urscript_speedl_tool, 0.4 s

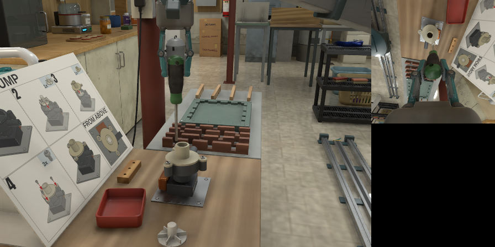R -21 144 711, 0 100 0, -100 0 -4, 32. Base. Camera 407, 0 35 94, 100 0 0

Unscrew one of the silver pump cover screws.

speedl(in_tool([-0.005, 0.002, -0.001, 0.00, 0.00, -2.23]), a=5)
rq_move(255)
set_base([0.000, 0.000, 0.000])
